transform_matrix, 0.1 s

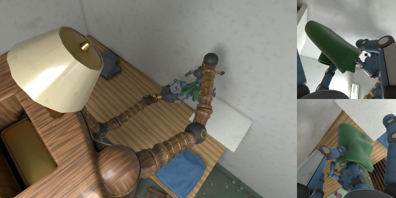R 861 -56 1390, 11 1 -99, -99 -12 -11, 5, tips 0 -14 179, 116 0 177, -2 11 184, -115 0 178. L 809 4 1311, 86 -44 24, 39 89 24, 70, tips 0 45 179, 146 0 157, 0 -45 179, -146 0 158. Base. Camera 59 -377 2520, 35 35 -87, 77 -64 6
right matrix: 0.123 -0.987 0.106 0.861 -0.992 -0.123 0.012 -0.056 0.001 -0.107 -0.994 1.390; gripper: 0.005; thumb: 0.000 -0.014 0.179; index: 0.116 0.000 0.177; middle: -0.002 0.011 0.184; ring: -0.115 0.000 0.178
left matrix: 0.320 0.389 0.864 0.809 0.119 0.888 -0.444 0.004 -0.940 0.245 0.238 1.311; gripper: 0.070; thumb: 0.000 0.045 0.179; index: 0.146 0.000 0.157; middle: 0.000 -0.045 0.179; ring: -0.146 0.000 0.158
base: 0.000 0.000 0.000

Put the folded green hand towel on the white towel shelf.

right matrix: 0.123 -0.987 0.105 0.861 -0.992 -0.123 0.011 -0.056 0.002 -0.106 -0.994 1.390; gripper: 0.000; thumb: 0.000 0.002 0.170; index: 0.115 0.000 0.177; middle: 0.000 -0.021 0.166; ring: -0.115 0.000 0.177
left matrix: 0.320 0.390 0.864 0.808 0.118 0.888 -0.444 0.002 -0.940 0.244 0.238 1.310; gripper: 0.060; thumb: 0.000 0.040 0.179; index: 0.147 0.000 0.157; middle: 0.000 -0.039 0.179
